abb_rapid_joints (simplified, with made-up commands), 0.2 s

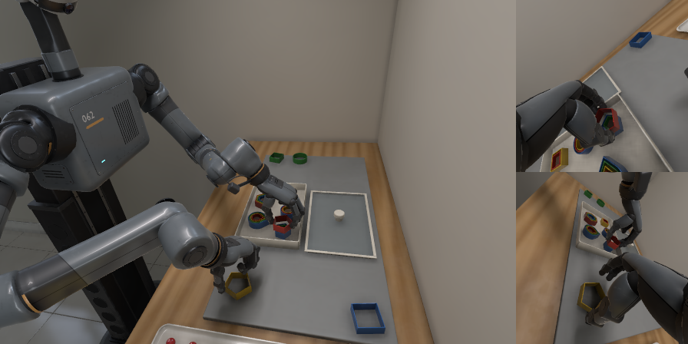R joints 13 63 -27 125 72 -59 -18, 476 -181 63, 0 -1 -100, 46 89 -1, 76, tips 16 0 124, 28 93 125, 6 92 125, -13 40 67. L joints 26 13 -45 103 -1 -88 54, 556 6 67, 0 0 -100, -100 -1 0, 42, tips 17 -16 124, 26 -74 125, 6 -74 124, -14 -43 56. Torso joints 667. Base. Camera 671 -593 606, -23 82 -53, 97 22 -9
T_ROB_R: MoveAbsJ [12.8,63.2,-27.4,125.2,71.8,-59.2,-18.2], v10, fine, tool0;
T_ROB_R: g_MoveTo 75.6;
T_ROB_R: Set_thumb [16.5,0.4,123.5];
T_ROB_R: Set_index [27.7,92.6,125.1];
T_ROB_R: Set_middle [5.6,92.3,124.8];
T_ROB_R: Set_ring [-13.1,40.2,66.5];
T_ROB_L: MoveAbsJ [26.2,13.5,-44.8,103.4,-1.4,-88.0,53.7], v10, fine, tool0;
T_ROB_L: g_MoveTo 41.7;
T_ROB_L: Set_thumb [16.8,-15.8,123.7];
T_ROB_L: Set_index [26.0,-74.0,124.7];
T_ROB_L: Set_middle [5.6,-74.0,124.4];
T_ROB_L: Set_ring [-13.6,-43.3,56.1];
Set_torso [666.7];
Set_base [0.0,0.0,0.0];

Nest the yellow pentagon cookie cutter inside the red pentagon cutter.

T_ROB_R: MoveAbsJ [12.4,62.8,-27.9,124.8,70.9,-58.5,-18.0], v10, fine, tool0;
T_ROB_R: g_MoveTo 66.7;
T_ROB_R: Set_thumb [16.5,5.4,123.5];
T_ROB_R: Set_index [27.8,89.6,125.1];
T_ROB_R: Set_middle [5.6,87.3,124.8];
T_ROB_R: Set_ring [-13.2,40.2,66.7];
T_ROB_L: MoveAbsJ [26.3,13.2,-45.0,102.8,-1.3,-88.1,53.7], v20, fine, tool0;
T_ROB_L: g_MoveTo 26.8;
T_ROB_L: Set_thumb [17.4,-28.2,122.1];
T_ROB_L: Set_index [25.1,-67.9,124.3];
T_ROB_L: Set_middle [5.6,-69.3,122.9];
T_ROB_L: Set_ring [-13.5,-43.4,56.0];
